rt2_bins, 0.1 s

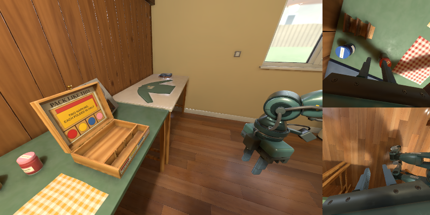R 358 -300 173, -1 1 -100, -100 0 1, 36. L 85 759 173, 0 -1 -100, -10 -99 1, 30. Base. Camera 121 -3 507, 88 -3 -46, -4 -100 0

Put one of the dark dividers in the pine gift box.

0 128 128 128 128 128 128 172 128 128 128 128 128 128 184 128 135 124
